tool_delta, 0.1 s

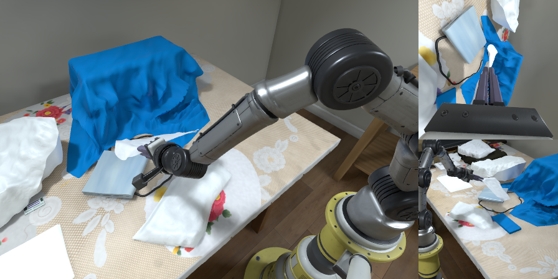R -189 458 405, -63 51 59, -36 -86 35, 2. Camera 658, 0 71 70, 100 0 0

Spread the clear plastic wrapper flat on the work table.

R461495490500484510498
